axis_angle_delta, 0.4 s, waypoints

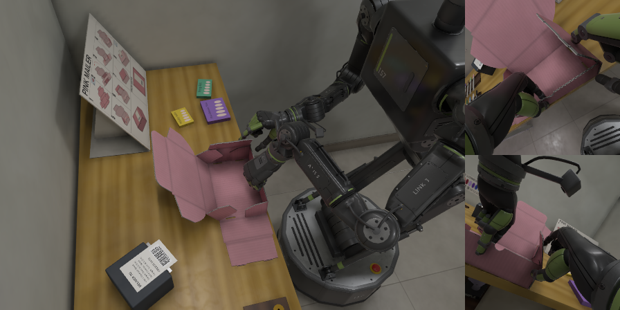R 433 -80 849, 70 16 -70, 71 -2 70, 42, tips 15 8 125, 15 86 125, 6 43 74, -10 40 66, -22 40 59. L 436 40 806, -19 1 -98, -98 3 19, 0, tips 15 -39 124, 17 -50 125, 6 -46 63, -10 -43 56, -22 -42 51. Base. Camera 688 620 1680, -17 -62 -77, -97 23 4

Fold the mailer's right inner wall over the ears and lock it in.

right position: 1.5 1.5 -1.5; rotation: -0.58 0.77 -0.26 10.3; gripper: 4.2; thumb: 0.0 0.0 0.0; index: 0.0 0.0 0.0; middle: 0.0 0.0 0.0; ring: 0.0 0.0 0.0; little: 0.0 0.0 0.0
left position: -0.2 0.1 -0.8; rotation: 0.55 0.83 -0.13 0.5; thumb: 0.7 -3.4 -1.8; index: 0.6 2.8 -1.7; middle: 0.0 0.1 0.1; ring: 0.0 0.1 0.0; little: 0.0 0.0 0.0
base: 0.0 0.0 0.0
